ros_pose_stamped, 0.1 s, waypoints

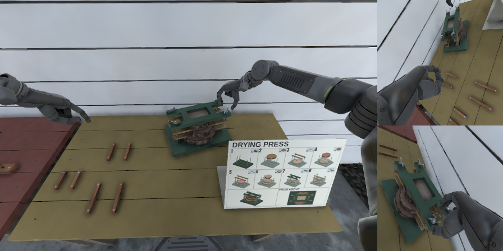R 615 -201 240, -1 0 -100, 71 71 0, 49, tips 15 15 124, 24 79 125, 6 79 125, -10 40 66, -21 39 59. L 400 371 337, -17 12 -98, -80 56 21, 0, tips 33 -78 94, 28 -110 121, 5 -40 64, -10 -37 59, -22 -37 55. Base. Camera 72 -2 683, 68 -3 -73, -4 -100 0
right_pose: {position: {x: 0.6151, y: -0.2006, z: 0.2402}, orientation: {x: -0.382, y: -0.924, z: -0.001, w: 0.004}}
right_gripper: {position: 0.0489}
right_thumb: {thumb_x: 0.0152, thumb_y: 0.0148, thumb_z: 0.1243}
right_index: {index_x: 0.0240, index_y: 0.0785, index_z: 0.1252}
right_middle: {middle_x: 0.0061, middle_y: 0.0789, middle_z: 0.1248}
right_ring: {ring_x: -0.0100, ring_y: 0.0400, ring_z: 0.0661}
right_little: {little_x: -0.0214, little_y: 0.0388, little_z: 0.0594}
left_pose: {position: {x: 0.3998, y: 0.3713, z: 0.3365}, orientation: {x: 0.461, y: -0.881, z: -0.092, w: 0.048}}
left_gripper: {position: 0.0000}
left_thumb: {thumb_x: 0.0328, thumb_y: -0.0780, thumb_z: 0.0943}
left_index: {index_x: 0.0283, index_y: -0.1095, index_z: 0.1213}
left_middle: {middle_x: 0.0055, middle_y: -0.0400, middle_z: 0.0640}
left_ring: {ring_x: -0.0098, ring_y: -0.0375, ring_z: 0.0587}
left_little: {little_x: -0.0219, little_y: -0.0371, little_z: 0.0549}
base: {forward: 0.0000, left: 0.0000, turn_left: 0.000}

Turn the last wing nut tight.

right_pose: {position: {x: 0.6247, y: -0.2110, z: 0.2322}, orientation: {x: -0.278, y: -0.961, z: -0.002, w: 0.000}}
right_gripper: {position: 0.0488}
right_thumb: {thumb_x: 0.0153, thumb_y: 0.0145, thumb_z: 0.1243}
right_index: {index_x: 0.0240, index_y: 0.0776, index_z: 0.1252}
right_ring: {ring_x: -0.0100, ring_y: 0.0400, ring_z: 0.0663}
right_little: {little_x: -0.0206, little_y: 0.0388, little_z: 0.0595}
left_pose: {position: {x: 0.3996, y: 0.3714, z: 0.3372}, orientation: {x: 0.458, y: -0.883, z: -0.093, w: 0.047}}
left_thumb: {thumb_x: 0.0328, thumb_y: -0.0782, thumb_z: 0.0945}
left_index: {index_x: 0.0288, index_y: -0.1089, index_z: 0.1214}
left_middle: {middle_x: 0.0055, middle_y: -0.0399, middle_z: 0.0639}
left_ring: {ring_x: -0.0098, ring_y: -0.0375, ring_z: 0.0585}
left_little: {little_x: -0.0218, little_y: -0.0374, little_z: 0.0550}
base: {forward: 0.0001, left: -0.0001, turn_left: 0.000}
